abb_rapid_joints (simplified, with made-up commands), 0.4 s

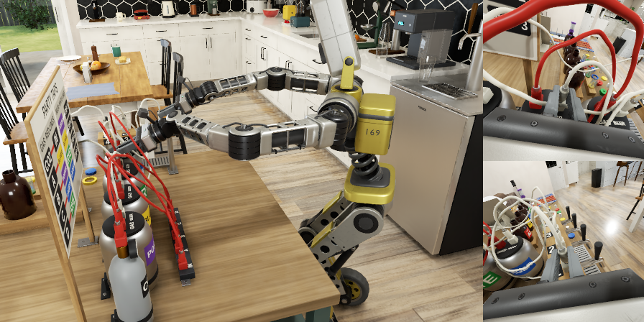R joints 95 -2 -101 44 -119 26 45, 730 87 1017, 82 42 -40, 46 -89 -1, 16. L joints 95 52 -97 79 -151 60 80, 679 432 1017, 79 48 -38, 53 -85 1, 16. Torso joints 338. Base. Camera -89 1338 1535, 32 -83 -45, -94 -35 -2
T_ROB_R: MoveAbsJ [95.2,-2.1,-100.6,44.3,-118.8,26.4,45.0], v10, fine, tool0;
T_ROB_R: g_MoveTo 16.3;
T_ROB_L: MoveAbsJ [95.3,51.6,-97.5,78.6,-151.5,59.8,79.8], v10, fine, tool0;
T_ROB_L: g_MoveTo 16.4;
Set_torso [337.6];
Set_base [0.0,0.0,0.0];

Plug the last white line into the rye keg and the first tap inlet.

T_ROB_R: MoveAbsJ [92.6,-4.0,-101.0,40.6,-116.6,25.4,41.8], v50, fine, tool0;
T_ROB_R: g_MoveTo 0.3;
T_ROB_L: MoveAbsJ [92.8,50.7,-97.7,76.4,-151.4,58.0,80.5], v50, fine, tool0;
T_ROB_L: g_MoveTo 0.3;
Set_torso [336.8];
